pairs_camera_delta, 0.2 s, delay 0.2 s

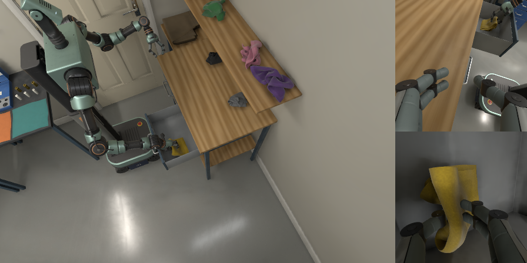R -157 108 1595, 47 19 86, 80 -51 -32, 12, tips 0 -22 146, 12 6 147, -12 8 146. L -286 -577 1684, 39 87 31, -82 48 -31, 40, tips 0 29 145, 12 -28 146, -12 -28 146. Base. Camera 2148, -6 -44 -90

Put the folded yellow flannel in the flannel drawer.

R: position x=+0 y=+10 z=+2 rotation rx=-1.0 ry=-2.4 rz=+1.2 grip=-12 thumb thumb_x=+0 thumb_y=+11 thumb_z=-4 index index_x=+0 index_y=-7 index_z=-3 middle middle_x=+0 middle_y=-7 middle_z=-3 | L: position x=+0 y=+0 z=+0 rotation rx=-0.1 ry=+0.0 rz=+0.0 grip=+1 thumb thumb_x=+0 thumb_y=+0 thumb_z=+0 index index_x=+0 index_y=+0 index_z=+0 middle middle_x=+0 middle_y=+0 middle_z=+0 | base forward=+0 left=+0 turn_left=+0.0
